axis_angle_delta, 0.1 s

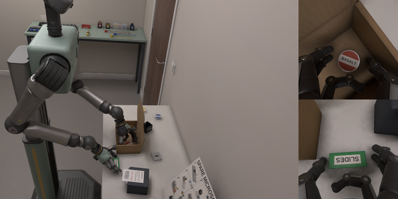R 364 -221 16, 65 3 -76, 5 -100 1, 103, tips 0 -59 145, 23 61 146, 0 61 146, -23 -22 97. L 450 -72 24, 37 -24 -90, -61 -79 -4, 76, tips 0 50 145, 23 -42 147, 0 -44 148, -23 22 97. Base. Camera 314 -1155 1158, 17 80 -58, 99 -12 12

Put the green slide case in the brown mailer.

right gripper: 10.2; thumb: 0.0 0.0 0.0; index: 0.0 0.0 0.0; middle: 0.0 0.0 0.0; ring: 0.0 0.0 0.0
left position: 0.0 0.0 0.0; gripper: 6.5; thumb: 0.0 -0.9 0.0; index: 0.0 0.0 0.0; middle: 0.0 0.3 -0.2; ring: 0.0 0.0 0.0
base: 0.0 0.0 0.0
